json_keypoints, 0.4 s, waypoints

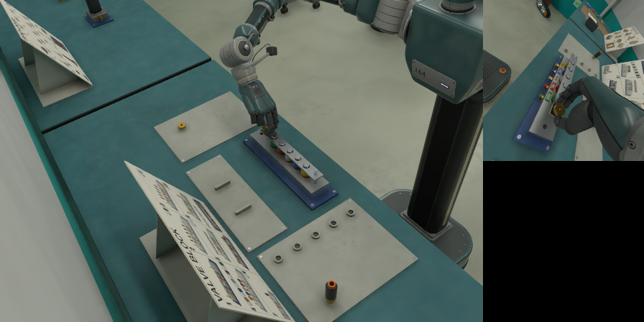R 454 -241 895, 0 0 -100, 5 100 0, 23, tips 15 27 124, 23 66 126, 6 64 125, -10 43 56, -22 41 51. Base. Camera 957 577 1733, -31 -63 -71, -84 54 -11
{"arm": {"points": [453.0, -240.8, 1014.9, 452.5, -262.0, 894.8, 454.6, -219.0, 894.9], "thumb": [14.7, 26.7, 124.3], "index": [23.2, 65.7, 126.3], "middle": [5.5, 64.0, 125.3], "ring": [-10.0, 43.3, 55.7], "little": [-21.7, 41.4, 50.7]}, "base": [0.0, 0.0, 0.000]}

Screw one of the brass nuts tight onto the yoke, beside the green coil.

{"arm": {"points": [453.3, -240.1, 1014.9, 473.3, -256.5, 894.8, 433.7, -221.6, 895.0], "thumb": [14.7, 22.7, 124.3], "index": [23.3, 70.3, 124.9], "middle": [6.5, 70.7, 125.0], "ring": [-9.9, 41.2, 61.4], "little": [-21.8, 39.1, 55.9]}, "base": [0.1, 0.0, 0.000]}
